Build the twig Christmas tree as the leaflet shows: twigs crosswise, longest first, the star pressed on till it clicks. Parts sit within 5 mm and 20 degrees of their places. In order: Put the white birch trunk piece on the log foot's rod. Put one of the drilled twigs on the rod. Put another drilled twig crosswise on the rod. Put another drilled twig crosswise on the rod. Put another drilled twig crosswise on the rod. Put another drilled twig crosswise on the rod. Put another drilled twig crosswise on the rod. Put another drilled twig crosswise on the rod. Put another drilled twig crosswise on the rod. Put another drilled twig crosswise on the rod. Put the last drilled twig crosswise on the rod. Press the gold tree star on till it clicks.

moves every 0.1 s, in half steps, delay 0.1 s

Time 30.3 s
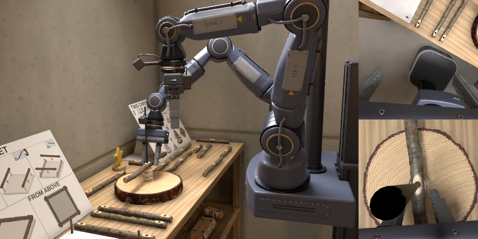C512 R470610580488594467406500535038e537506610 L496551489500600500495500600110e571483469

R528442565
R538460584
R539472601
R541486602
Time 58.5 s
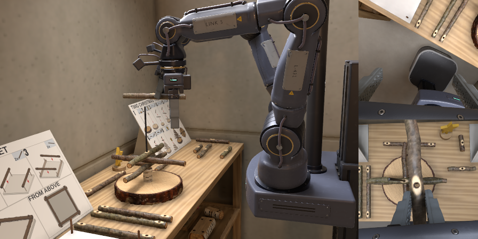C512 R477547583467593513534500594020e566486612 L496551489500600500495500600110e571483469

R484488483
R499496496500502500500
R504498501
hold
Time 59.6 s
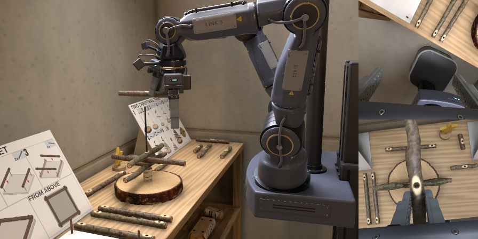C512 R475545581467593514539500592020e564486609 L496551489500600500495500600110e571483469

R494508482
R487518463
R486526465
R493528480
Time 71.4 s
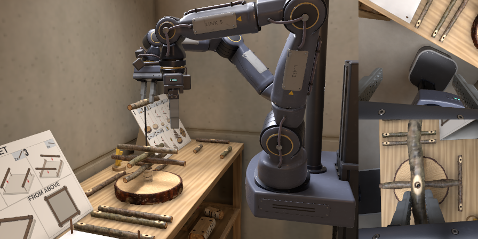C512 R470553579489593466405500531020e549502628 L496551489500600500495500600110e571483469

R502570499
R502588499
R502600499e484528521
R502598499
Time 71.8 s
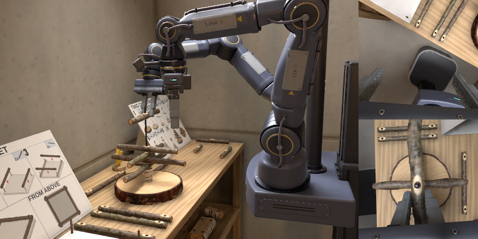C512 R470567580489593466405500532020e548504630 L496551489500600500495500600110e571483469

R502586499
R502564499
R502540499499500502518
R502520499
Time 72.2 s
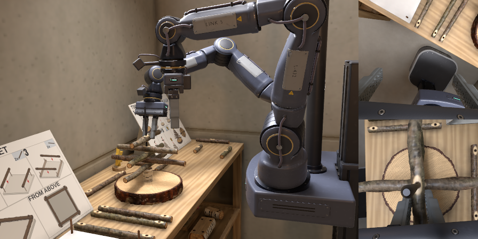C512 R470586580489593466405500532020e544510633 L496551489500600500495500600110e571483469

R502508499
hold
hold
hold
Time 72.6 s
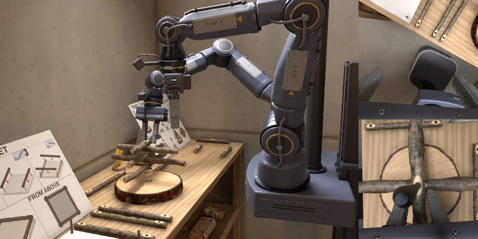C512 R470589579488593466405500532038e543511634 L496551489500600500495500600110e571483469

hold
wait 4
R503500503
hold
hold
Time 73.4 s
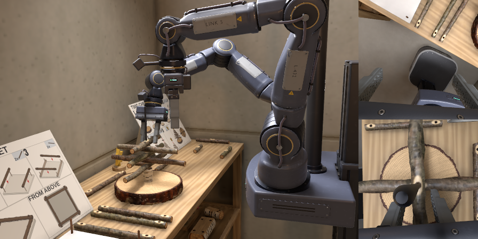C512 R470589580488593466405500532038e543511634 L496551489500600500495500600110e571483469

hold
R507470519500502500500
R516446540500504500500
R532454566500512500500
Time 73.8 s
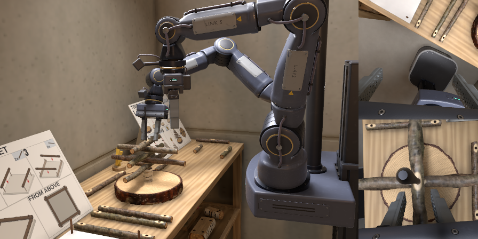C512 R470585582488593466405500533038e545510634 L496551489500600500495500600110e571483469

R543480586500520500500
R548496600500524500500
R550502600500524500500
R552506601501526498500
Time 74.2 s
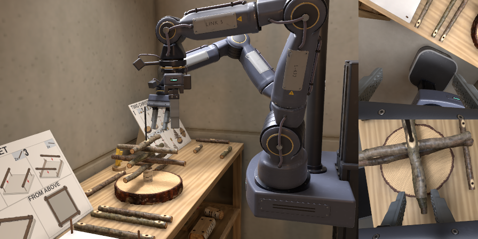C512 R479581601483593468411500546038e559503641 L496551489500600500495500600110e571483469

R550508598501526498533
R549510598500526500500
R550512598500526500500
R552516601500528500500
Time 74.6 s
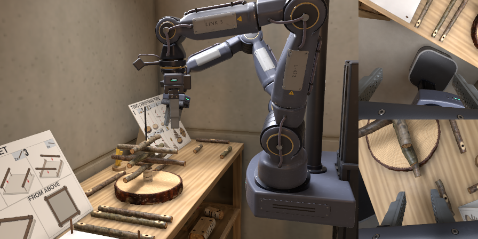C512 R491584626476593473424500565047e577498646 L496551489500600500495500600110e571483469

R549518598500530500500
R549522596500532500500
R551526596500530500500e539500510
R552528599501532498500e534504513
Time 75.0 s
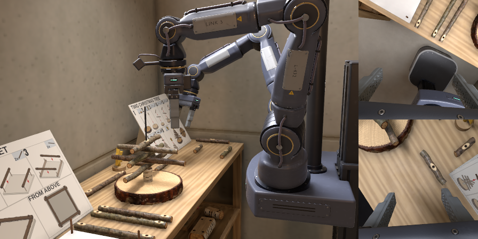C512 R502588647471593478441500581071e587496648 L496551489500600500495500600110e571483469

R550528598501532498500
R549530596502534501500
R551532596502534501500
R551532596500532500500
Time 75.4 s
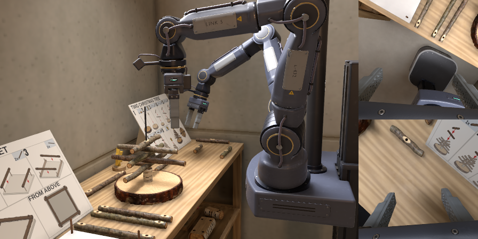C512 R511594666467593485460500592071e591497650 L496551489500600500495500600110e571483469

R549532596500532500500
R551532596500534500500
R549530596502532501500
R549528596502530501500
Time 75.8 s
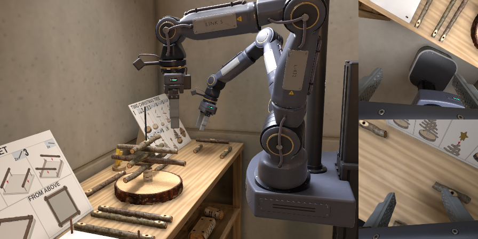C512 R522602687464593494484501599071e594500654 L496551489500600500495500600110e571483469

R547528595500530500500
R547526597500530500500
R546524599500528500500
R548522602502528501500
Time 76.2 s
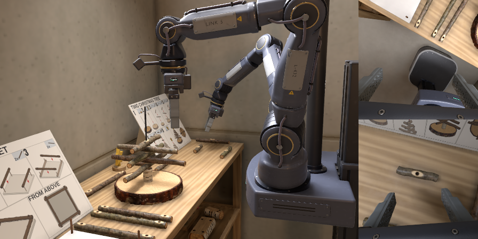C512 R533609712464593502508501600071e596509662 L496551489500600500495500600110e571483469

R546522599502528499500
R540532589500528500500
R535542580500528500500
R526548557502524501500
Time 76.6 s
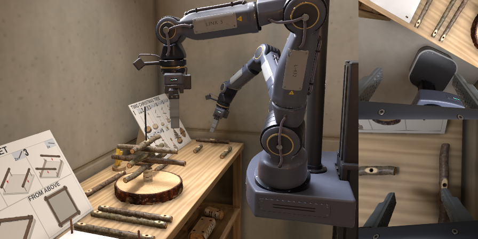C512 R541615730465593509527501596071e596516667 L496551489500600500495500600110e571483469

R512542526502518501500
R504526507
R500506500
hold
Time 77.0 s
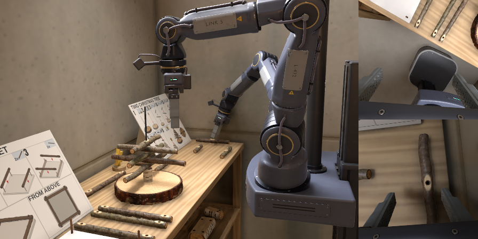C512 R543623736466593513537501593071e594524671 L496551489500600500495500600110e571483469

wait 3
R501496496
R500496494
hold
hold
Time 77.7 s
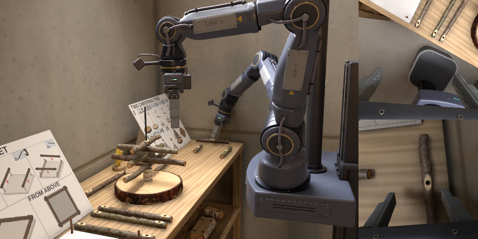C512 R543622736466593513537500593071e594524671 L496551489500600500495500600110e571483469

hold
R502516499500506500500
R501534498500510500500
R499542498500512500500
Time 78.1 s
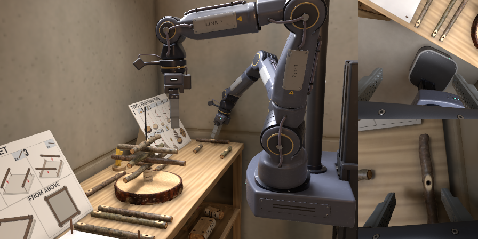C512 R543625735467593514539501592071e593525672 L496551489500600500495500600110e571483469

R501538496502512501460
R503524497502508501460
R502510499500502500460
hold
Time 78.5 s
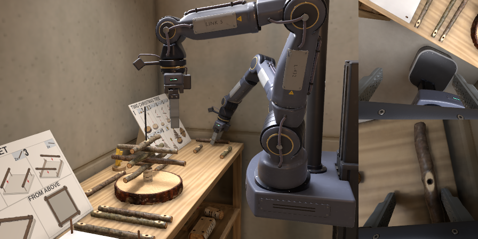C512 R543632735468593516546500589071e592528673 L496551489500600500495500600110e571483469

R501498498500500500460
R501496498500500500460
R501496498500500500460
hold
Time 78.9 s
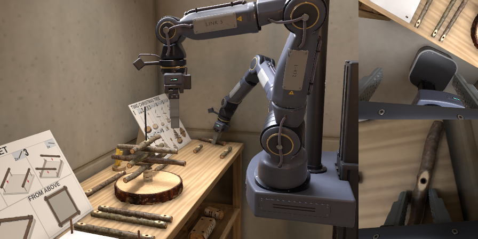C512 R543632735468593516545500589026e592528673 L496551489500600500495500600110e571483469

hold
R500466494
R497432487
R486412467
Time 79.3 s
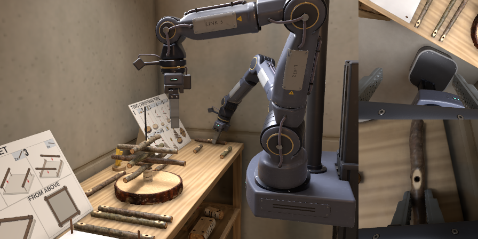C512 R542628735468593516545500589020e592523671 L496551489500600500495500600110e571483469

R474414443500498500500
R463424428
R459436419500498500500
R459440414
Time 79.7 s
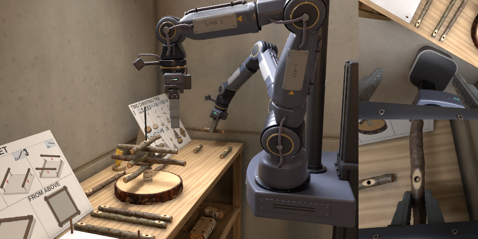C512 R537613725468593516545500589020e591511663 L496551489500600500495500600110e571483469

R459440414500498500500
R459440413500496500500
R460444411
R462448411498498499500
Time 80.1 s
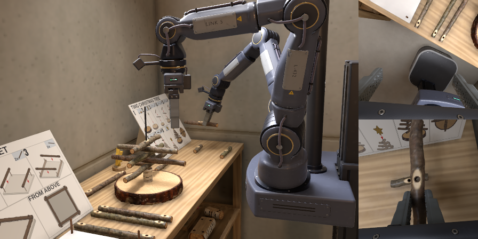C512 R528600706467593516543499590020e590498651 L496551489500600500495500600110e571483469

R460446409498496499500
R463446407
R463448407500498500500
R464450408500496500500
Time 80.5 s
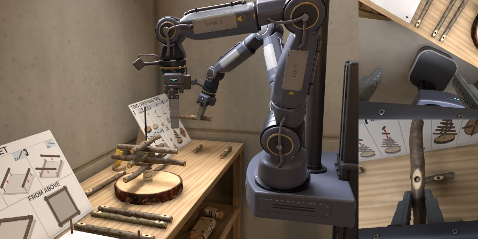C512 R518587684468593515541500591020e592489637 L496551489500600500495500600110e571483469

R464452408
R464452408
R463452405499496502500
R464452403
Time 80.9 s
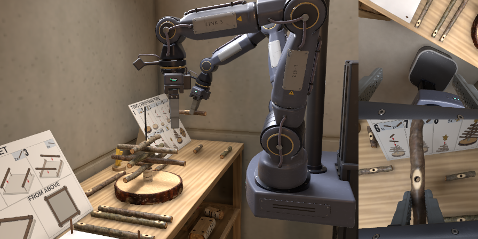C512 R511578666468593515540499592020e594486632 L496551489500600500495500600110e571483469

R467454404498496499500
R466456404
R464456403500498500500
R462458403500496500500e482502499
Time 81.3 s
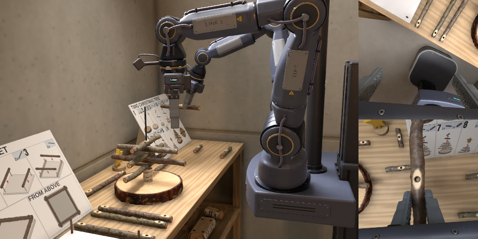C512 R503568645467593513538500593020e595484629 L496551489500600500495500600110e571483469

R462458403
R464460403500496500500
R462460401499496502500
R462462403499496502500
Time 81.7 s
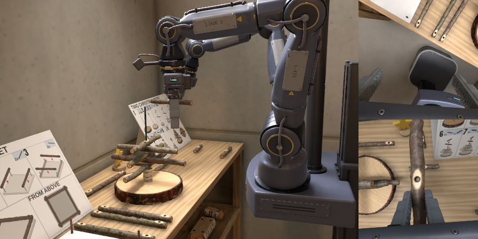C512 R494559624467594513535499594020e589484628 L496551489500600500495500600110e571484469

R462462403
R462462403500496500500
R462464403
R462464403499496502500
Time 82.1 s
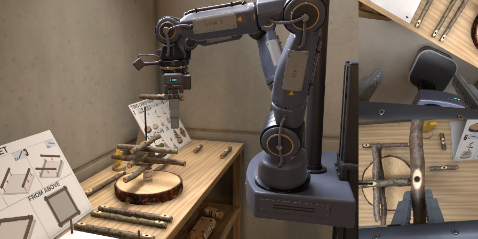C512 R486551603467593512533500594020e578485624 L496551489500600500495500600110e571484469

R464468410
R472474426500498500500
R479482447500498500500
R489490472
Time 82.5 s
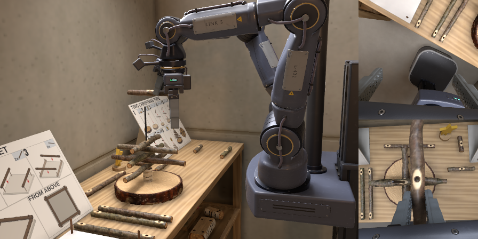C512 R477544582466593512531499595020e564488614 L496551489500600500495500600110e571484469

hold
hold
hold
hold
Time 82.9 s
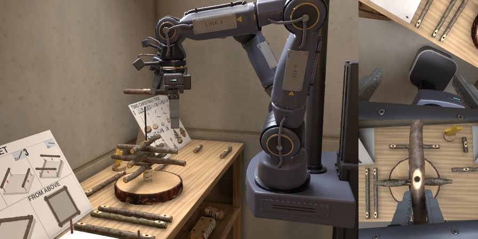C512 R476544580466593511531500595020e563488614 L496551489500600500495500600110e571484469

hold
R503498503
R505498505
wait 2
R502500501
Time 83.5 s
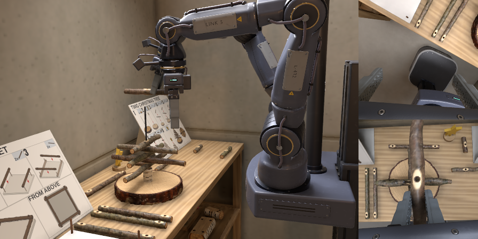C512 R476544580466593511531500595020e564488614 L496551489500600500495500600110e571484469

hold
R500504494
R495516474497500503500
R491528463495500503500
R494534469495500503500
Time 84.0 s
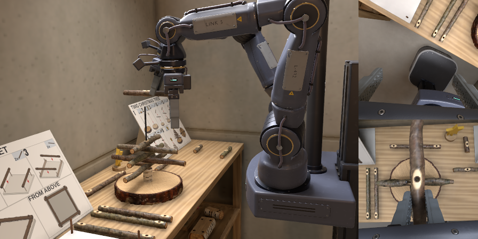C512 R475546577465593510531501595020e561488612 L496551489500600500495500600110e571484469

R498532485
R502530494
R502530499e490506508
R502538501
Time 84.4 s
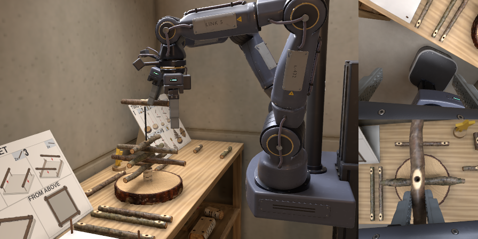C512 R474554573464593509531503595020e559489612 L496551489500600500495500600110e571483469

R501554502
R504578501
R504590501
R504590501
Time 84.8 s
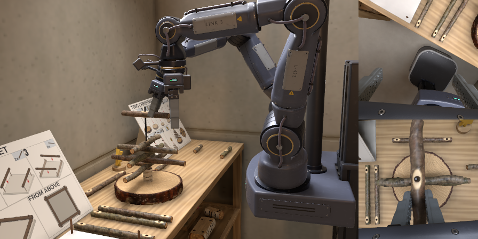C512 R474568573464593509531503595020e555492612 L496551489500600500495500600110e571483469

R501572502
R502552501
R504530501500500500518
R504514501
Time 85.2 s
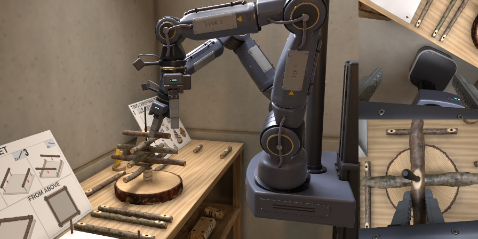C512 R474582573464593509531503595020e552494611 L496551489500600500495500600110e571483469

R502506501
R501500502
hold
hold
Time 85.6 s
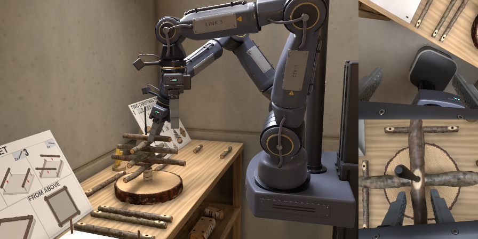C512 R474584574465593509531503595038e551494611 L496551489500600500495500600110e571483469

hold
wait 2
R518470501500498500500
R535442507500494500500
R550444538500486500500
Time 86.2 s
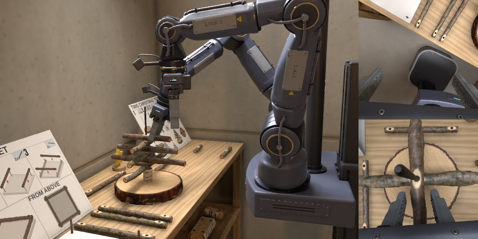C512 R475582574465593508530503595038e553493611 L496551489500600500495500600110e571483469

R558460571500478500500
R560472586500474500500
R561478591500474500500
R559480590501472498500
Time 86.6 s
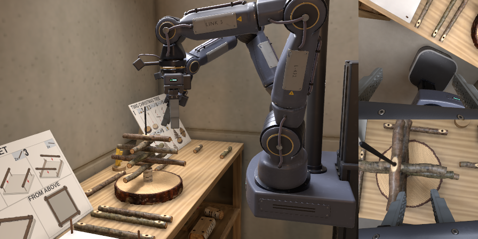C512 R487572586463593503516503599038e570487622 L496551489500600500495500600110e571483469

R558480592502472499500
R560484593502472499500
R561490591501472498500
R560498593500470500500
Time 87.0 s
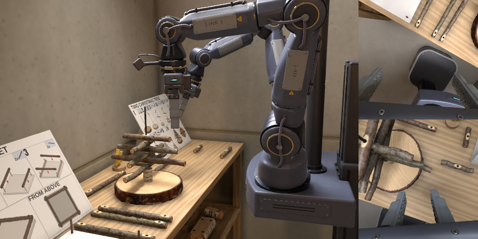C512 R501568609464593495492502600038e595484629 L496551489500600500495500600110e571483469

R561504591502470501500
R561512591502468499500
R559520590502468499500
R558528592502468501500
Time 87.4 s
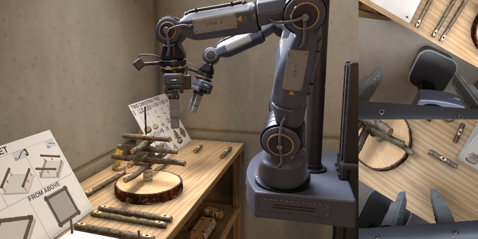C512 R513570628466593487470502595038e605483626 L496551489500600500495500600110e571483469

R559534588502468501500
R558542586502470501500
R557548583502470501500
R555554583502470501500
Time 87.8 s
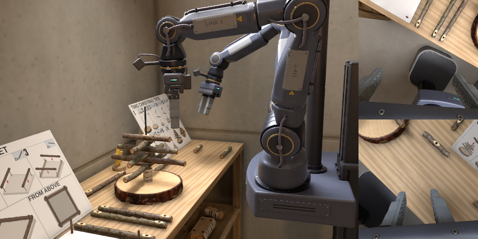C512 R526578648469593480450501586038e603484629 L496551489500600500495500600110e571483469

R553558580502470499500
R552560576502470499500
R551562574502472501500e480534559
R551564574500472500500
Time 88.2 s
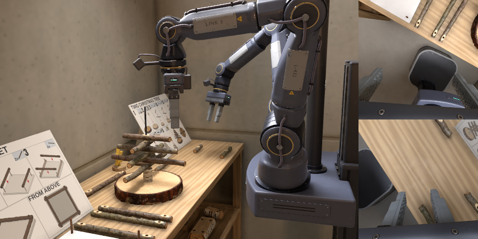C512 R537591665474593475432501573038e598490640 L496551489500600500495500600110e571483469

R552564576502472501500
R550564575502472501500
R549564571502472501500
R545570564502472501500
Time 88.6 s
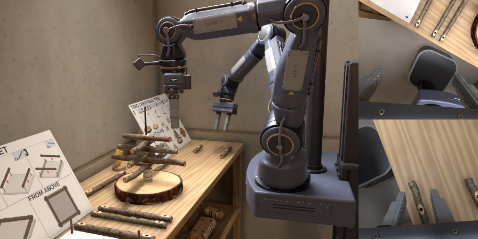C512 R546603680479593470419501559038e595497650 L496551489500600500495500600110e571483469

R536572551502472501500
R524568533502476501500
R514554518502484501500
R505528505502492501500
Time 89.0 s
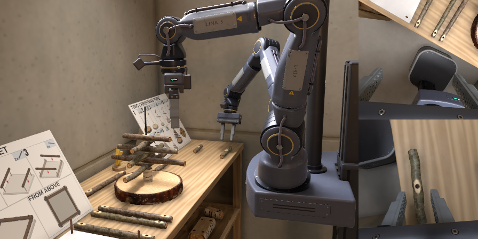C512 R554619691485593467409500541038e593510663 L496551489500600500495500600110e571483469

hold
hold
hold
hold
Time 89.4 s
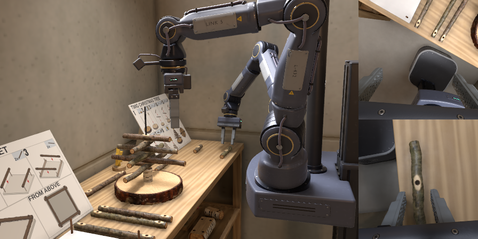C512 R555623692486593467407500538038e593513665 L496551489500600500495500600110e571483469

hold
R501498496
hold
R501496496
hold
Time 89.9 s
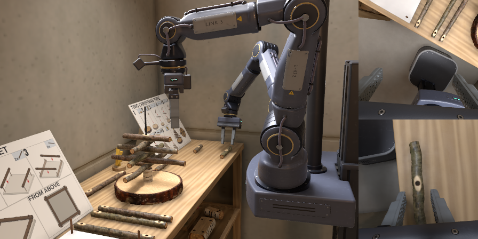C512 R554623692486593467407500538038e593513664 L496551489500600500495500600110e571483469

R501498498
hold
R501508498
R501524496500502500500
R503536497500504500500
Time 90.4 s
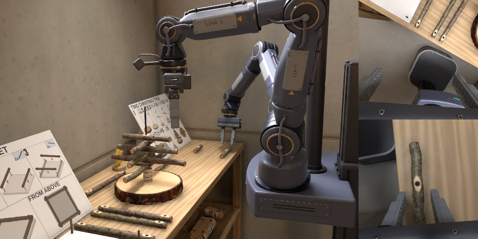C512 R554624692486593467408500538038e592514665 L496551489500600500495500600110e571483469

R503540497500504500500
R501534498500504500462
R501520498
R502506499
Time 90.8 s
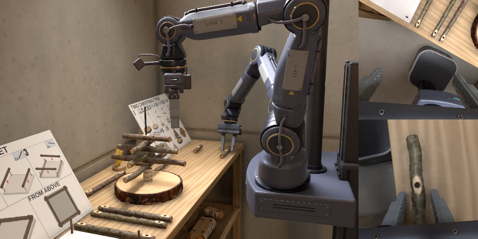C512 R554632691485593467409500541038e592518668 L496551489500600500495500600110e571483469

hold
hold
R501498498
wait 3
R499466496
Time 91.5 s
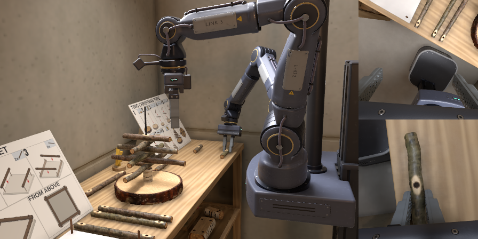C512 R554633691485593467409500541020e592518668 L496551489500600500495500600110e571483469

R495432488
R481416470
R468418448
R458428433
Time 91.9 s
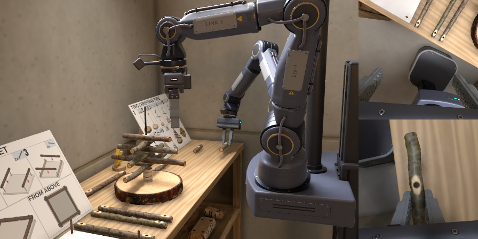C512 R552621688485593468409500541020e593510662 L496551489500600500495500600110e571483469

R452436425
R449440420
R447442420
R447442420500498500500
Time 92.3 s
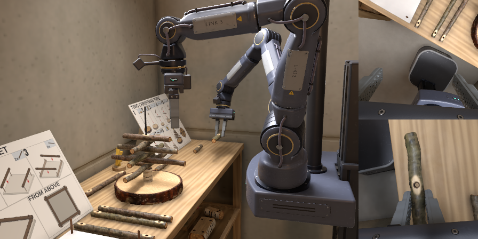C512 R541605671485593468409500541020e592497650 L496551489500600500495500600110e571483469

R449442420
R450444423
R449442420
R449442420
